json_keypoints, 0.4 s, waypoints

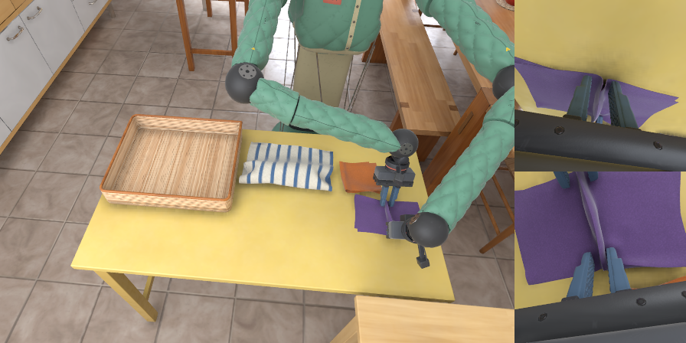R 779 183 16, 42 2 -91, 6 -100 0, 18. L 887 195 16, -42 -2 -91, 6 -100 0, 24. Base. Camera 1398 -185 943, -60 -6 -80, -11 99 1
{"right": {"points": [728.4, 180.6, 125.2, 777.8, 202.3, 16.4, 780.0, 164.2, 16.5]}, "left": {"points": [937.5, 197.3, 125.2, 888.1, 172.6, 16.4, 885.6, 216.4, 16.4]}, "base": [0.0, 0.0, 0.000]}

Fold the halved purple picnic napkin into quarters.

{"right": {"points": [728.9, 180.8, 134.5, 778.6, 198.3, 25.7, 780.3, 168.8, 25.7]}, "left": {"points": [937.1, 197.8, 134.8, 887.6, 181.5, 25.8, 886.1, 209.0, 25.9]}, "base": [0.0, 0.0, -0.001]}
